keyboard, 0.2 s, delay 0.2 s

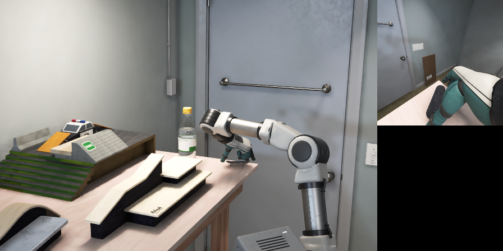R 191 577 1865, -2 89 47, 100 -2 9, 72, tips 15 -12 123, 16 105 124, 6 44 74, -10 40 67. Camera 607, 0 23 97, 100 0 0

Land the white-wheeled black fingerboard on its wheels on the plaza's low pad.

> x1
